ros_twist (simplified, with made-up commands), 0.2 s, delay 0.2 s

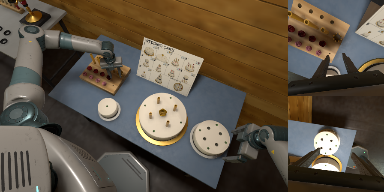R 592 -344 297, -4 14 -99, -97 -26 0, 128. L 534 428 154, 0 -1 -100, 75 -66 0, 52. Base. Camera 231 -172 1116, 30 33 -90, 69 -72 -3

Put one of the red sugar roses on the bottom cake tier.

right_twist: {linear: {x: 0.000, y: 0.002, z: 0.001}, angular: {x: 0.00, y: 0.00, z: 0.00}}
right_gripper: {position: 0.128}
left_twist: {linear: {x: -0.016, y: 0.080, z: -0.112}, angular: {x: -0.01, y: 0.00, z: 0.31}}
left_gripper: {position: 0.052}
cmd_vel: {linear: {x: 0.000, y: 0.000}, angular: {z: 0.00}}
